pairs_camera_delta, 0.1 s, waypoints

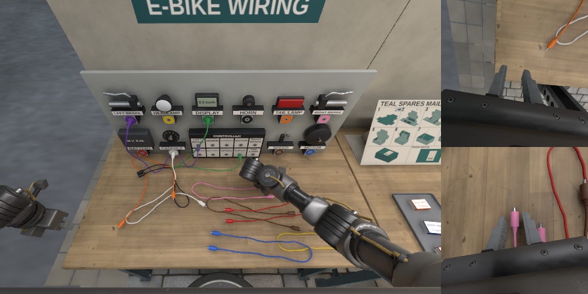R 229 167 855, 57 40 71, 22 76 -61, 28. L -490 246 625, 1 54 84, 99 8 -7, 28. Base. Head 0 52. Camera 1594, 0 -62 -78

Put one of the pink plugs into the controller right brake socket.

R: position x=+1 y=+2 z=+1 rotation rx=+0.1 ry=-0.4 rz=-0.3 | L: position x=+0 y=+0 z=+0 rotation rx=+0.1 ry=+0.0 rz=+0.1 | base forward=+0 left=+0 turn_left=+0.0 | head pan=-0.8 tilt=+0.3
